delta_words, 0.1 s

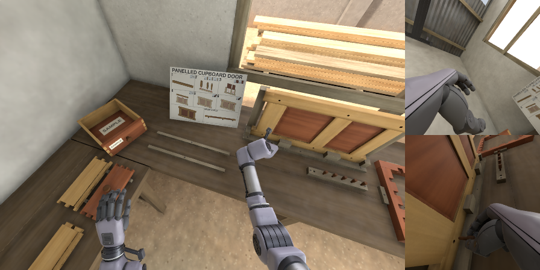R 324 696 467, -2 58 81, 86 42 -28, 7, tips 15 36 124, 21 58 125, 5 58 126, -12 43 56, -28 40 51. L -271 580 150, -5 17 98, 1 98 -17, 62, tips 15 -8 124, 24 -85 125, 5 -86 125, -14 -86 122, -36 -86 109. Base. Head -3 54. Camera 752, 0 81 59, 100 0 0

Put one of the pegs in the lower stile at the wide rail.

R left 7 down 3 away 7 tipaway 4 cw 5 tipleft 4 close 7t501513496i500495498m500492497r500500500l500500500 L right 0 tipaway 0 close 1t500500500i500500500m500500500r500500500l500500500 B500500500 E499500
